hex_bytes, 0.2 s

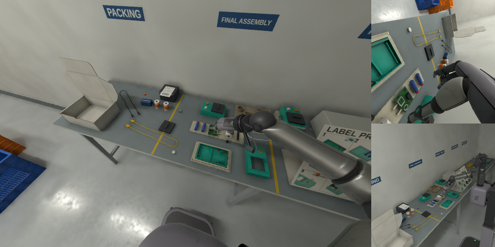R 161 454 337, 13 91 40, -95 0 31, 60, tips 13 -10 103, 13 87 104, 5 37 62, -8 34 55. Base. Camera 620, 0 77 64, 100 0 0

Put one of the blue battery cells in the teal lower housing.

75B87E7938008008007B980288D8087FF772804800800800800800800800800800
